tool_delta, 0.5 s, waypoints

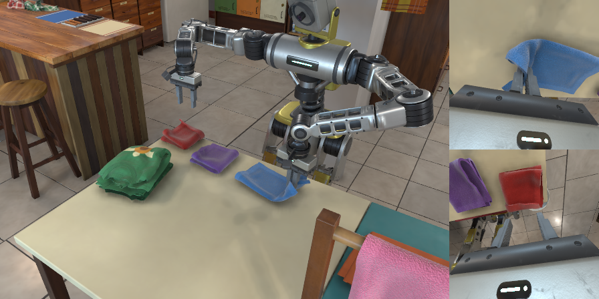R -139 668 1300, 0 100 0, -85 0 53, 52. L 214 763 933, -2 100 2, -74 -3 67, 7. Base. Camera 1659, 0 56 83, 100 -1 0

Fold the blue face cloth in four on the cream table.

R500500500 L499533473512500501499 B500500500
